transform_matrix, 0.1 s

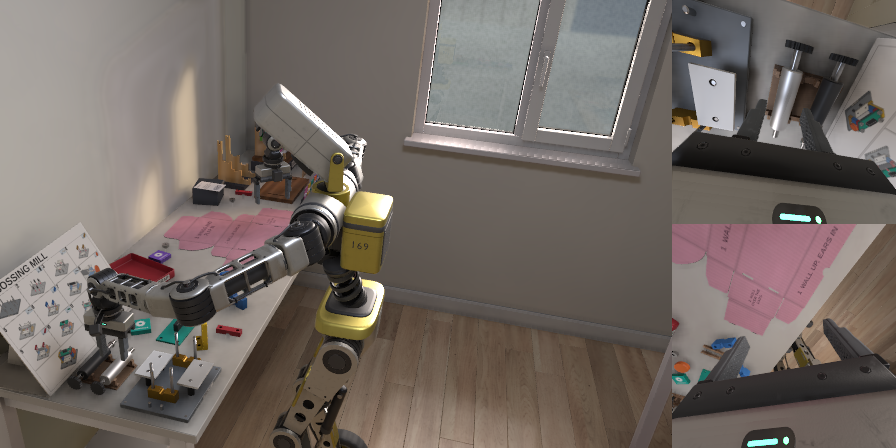R 330 -370 231, -1 0 -100, -71 -70 1, 104. L 495 377 79, -1 0 -100, 100 1 -1, 48. Base. Camera -282 1430 1072, 19 -88 -44, -97 -24 6
right matrix: 0.703 -0.711 -0.007 0.330 -0.711 -0.703 -0.001 -0.370 -0.004 0.006 -1.000 0.231; gripper: 0.104
left matrix: -0.013 1.000 -0.006 0.495 1.000 0.013 -0.004 0.377 -0.004 -0.006 -1.000 0.079; gripper: 0.048
base: 0.000 0.000 0.000

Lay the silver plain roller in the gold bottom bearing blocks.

left matrix: -0.014 1.000 -0.002 0.497 1.000 0.014 -0.001 0.377 -0.001 -0.002 -1.000 0.078
